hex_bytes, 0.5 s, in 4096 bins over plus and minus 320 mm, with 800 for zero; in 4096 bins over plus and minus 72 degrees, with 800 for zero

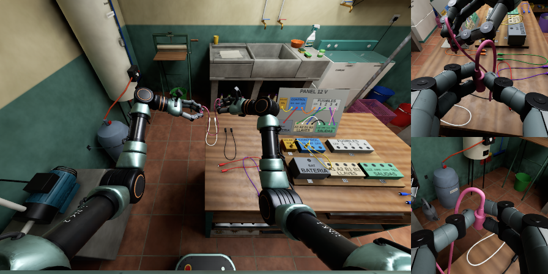R 68 425 581, -63 42 65, 68 -12 73, 5, tips 0 -13 145, 12 9 146, -12 11 147. L -24 425 526, 90 40 16, 11 13 -98, 5, tips 0 12 145, 12 -10 146, -12 -11 147. Base. Head 0 48. Camera 746, 0 75 67, 100 0 0

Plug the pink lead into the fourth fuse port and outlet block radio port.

7FF8017FD800800800FFF800800800800800800800800800802802800800800800FFF8008008008008008008008008007C068D816800800
